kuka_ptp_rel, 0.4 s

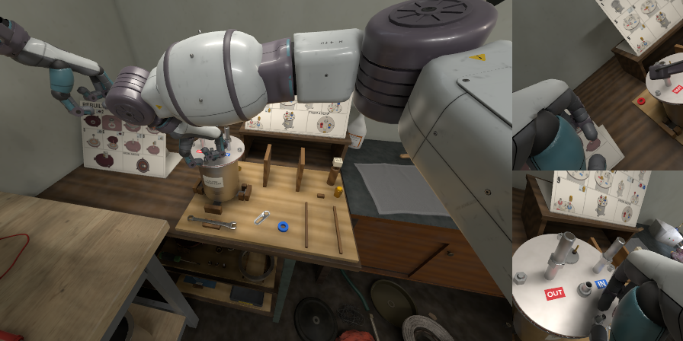R joints 133 -7 -100 88 -100 107 -42, 651 244 225, 0 0 -100, 68 -73 0, 11, tips 24 36 133, 26 80 136, 9 55 93. L joints 150 88 -99 110 91 -74 12, 630 511 372, 0 0 -100, -98 20 0, 11, tips 24 -36 133, 26 -80 135, 9 -54 93. Torso joints 415. Base. Head 11 40. Camera 227 16 577, 76 14 -64, 19 -98 0

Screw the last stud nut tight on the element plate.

R: PTP_REL {A1 -1.52, A2 2.83, A3 2.32, A4 4.26, A5 -6.39, A6 -2.21, A7 -8.61}
R: GRIP(10.9)
L: PTP_REL {A1 0.23, A2 0.01, A3 0.23, A4 0.00, A5 0.10, A6 -0.27, A7 0.00}
L: GRIP(10.6)
SET_torso({t1 -2.1})
